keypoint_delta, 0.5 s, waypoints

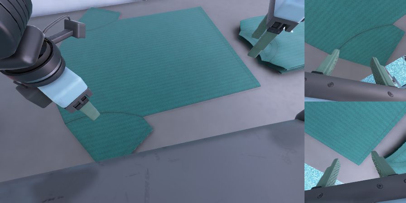R 282 254 308, 0 100 0, 43 0 90, 70. L -161 277 133, 0 100 1, 80 1 -60, 70. Base. Head -12 63. Camera 1140, 0 89 45, 100 0 0

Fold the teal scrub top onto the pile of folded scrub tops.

R532542478537499507468499494 L529528451471498489535500509
